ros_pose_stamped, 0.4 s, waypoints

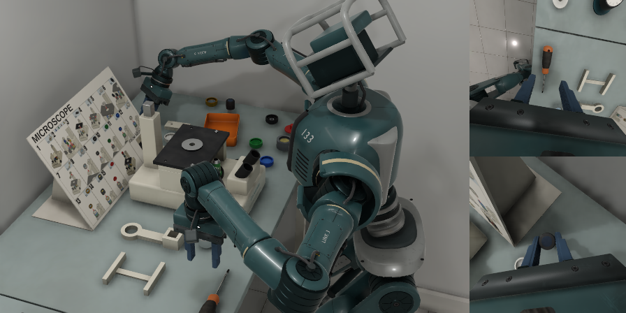R 635 -426 64, 39 31 -87, 63 -78 0, 28. L 333 318 176, 1 0 -100, 95 -30 0, 48. Base. Camera 142 1357 1161, 9 -82 -56, -99 -11 -1
right_pose: {position: {x: 0.6351, y: -0.4265, z: 0.0641}, orientation: {x: -0.910, y: -0.324, z: -0.243, w: 0.084}}
right_gripper: {position: 0.0285}
left_pose: {position: {x: 0.3330, y: 0.3175, z: 0.1765}, orientation: {x: 0.806, y: 0.591, z: 0.002, w: 0.001}}
left_gripper: {position: 0.0482}
base: {forward: 0.0000, left: 0.0000, turn_left: 0.000}

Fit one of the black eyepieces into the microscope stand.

right_pose: {position: {x: 0.5919, y: -0.3858, z: 0.1639}, orientation: {x: -0.847, y: -0.483, z: -0.189, w: 0.112}}
right_gripper: {position: 0.0000}
left_pose: {position: {x: 0.3328, y: 0.3177, z: 0.1765}, orientation: {x: 0.806, y: 0.591, z: 0.002, w: 0.001}}
base: {forward: 0.0000, left: 0.0001, turn_left: 0.000}
